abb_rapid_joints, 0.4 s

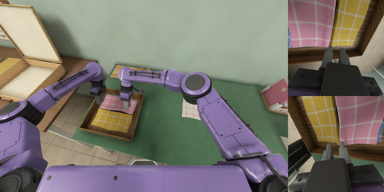R joints 94 -8 64 57 -23 -92 5, 452 106 98, -36 8 -93, 91 -19 -37, 20. L joints 73 47 98 83 -44 -132 -17, 490 285 98, -37 9 -93, -91 19 38, 20. Torso joints 758. Base. Head 0 55. Camera 122 0 683, 57 0 -82, 0 -100 0
T_ROB_R: MoveAbsJ [93.5,-8.4,64.0,57.4,-23.1,-91.8,4.9], vmax, fine, tool0;
T_ROB_R: g_MoveTo 20.4;
T_ROB_L: MoveAbsJ [72.6,47.0,98.3,83.2,-44.4,-132.1,-17.3], vmax, fine, tool0;
T_ROB_L: g_MoveTo 20.3;
Set_torso [757.8];
Set_base [0.0,0.0,0.0];
Set_head [0.0,55.0];

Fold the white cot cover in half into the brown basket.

T_ROB_R: MoveAbsJ [93.5,-8.1,64.0,57.6,-23.1,-91.8,4.7], vmax, fine, tool0;
T_ROB_L: MoveAbsJ [72.7,46.5,98.2,82.9,-44.3,-132.2,-17.1], vmax, fine, tool0;
Set_base [6.1,-0.1,-3.1];
